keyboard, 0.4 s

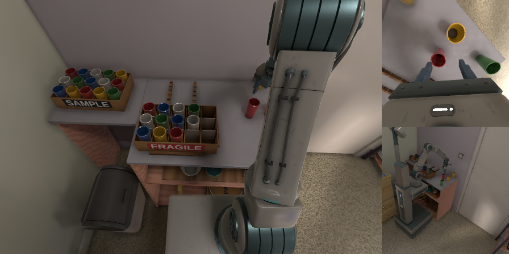R 292 540 542, 2 100 3, 68 0 -74, 68. Base. Head 0 54. Camera 685, 0 81 58, 100 0 0

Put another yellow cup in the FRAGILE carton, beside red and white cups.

> d63 f12 w19 k1 j1
